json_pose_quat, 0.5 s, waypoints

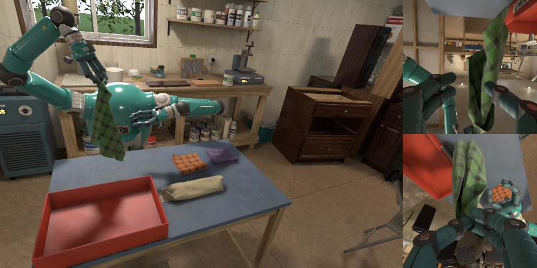R 437 -103 438, 29 41 -87, -86 50 -6, 0, tips 0 -4 142, 12 8 145, -12 8 145. L 405 21 252, 7 -98 -18, 100 7 1, 39, tips 0 29 146, 12 -28 146, -12 -27 146. Base. Camera 1330 -113 689, -79 40 -46, 40 91 11
{"right": {"position": [0.437, -0.103, 0.438], "rotation": [0.236, -0.489, 0.833, 0.105], "gripper": 0.000, "thumb": [0.000, -0.004, 0.142], "index": [0.012, 0.008, 0.145], "middle": [-0.012, 0.008, 0.145]}, "left": {"position": [0.405, 0.021, 0.252], "rotation": [0.473, 0.525, 0.559, -0.434], "gripper": 0.039, "thumb": [0.000, 0.029, 0.146], "index": [0.012, -0.028, 0.146], "middle": [-0.012, -0.027, 0.146]}, "base": [0.000, 0.000, 0.000]}

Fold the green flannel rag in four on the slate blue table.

{"right": {"thumb": [0.000, 0.011, 0.134], "index": [0.012, -0.007, 0.138], "middle": [-0.012, -0.005, 0.139]}, "left": {"position": [0.404, 0.019, 0.253], "thumb": [0.000, 0.028, 0.146], "middle": [-0.012, -0.028, 0.146]}}
